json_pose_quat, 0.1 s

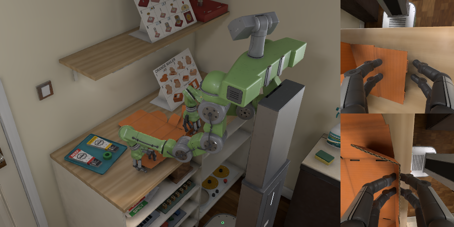R 392 -74 83, -8 0 -100, -100 -4 8, 0, tips 19 -7 146, 18 6 145, -18 5 145, -18 -7 146. L 440 253 31, -21 -32 -93, -9 95 -30, 66, tips 19 41 147, 18 -41 146, -18 -41 146, -18 40 146. Base. Camera -558 1215 1357, 53 -61 -58, -76 -65 0
{"right": {"position": [0.392, -0.074, 0.083], "rotation": [0.029, 0.719, -0.694, -0.027], "gripper": 0.000, "thumb": [0.019, -0.007, 0.146], "index": [0.018, 0.006, 0.145], "middle": [-0.018, 0.005, 0.145], "ring": [-0.018, -0.007, 0.146]}, "left": {"position": [0.440, 0.253, 0.031], "rotation": [0.111, 0.028, -0.981, 0.158], "gripper": 0.066, "thumb": [0.019, 0.041, 0.147], "index": [0.018, -0.041, 0.146], "middle": [-0.018, -0.041, 0.146], "ring": [-0.018, 0.040, 0.146]}, "base": [0.000, 0.000, 0.000]}

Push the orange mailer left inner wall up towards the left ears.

{"right": {"rotation": [0.030, 0.719, -0.694, -0.027], "thumb": [0.018, 0.016, 0.132], "index": [0.018, -0.029, 0.119], "middle": [-0.018, -0.031, 0.118], "ring": [-0.018, 0.025, 0.127]}, "left": {"position": [0.440, 0.235, 0.029], "rotation": [0.110, 0.028, -0.981, 0.157], "gripper": 0.067, "index": [0.018, -0.041, 0.147], "ring": [-0.018, 0.041, 0.147]}}
